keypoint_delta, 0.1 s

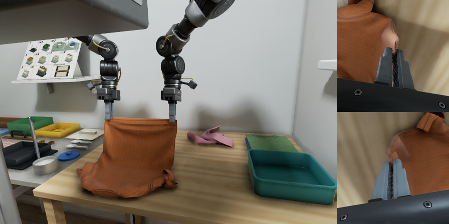R 6 207 729, -6 97 -22, -26 -23 -94, 4. L -268 205 808, -6 97 -22, 27 22 94, 4. Base. Camera 388, -1 24 97, 100 5 0

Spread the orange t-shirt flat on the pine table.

R502509508501501506499500498 L501508507503501508501500500
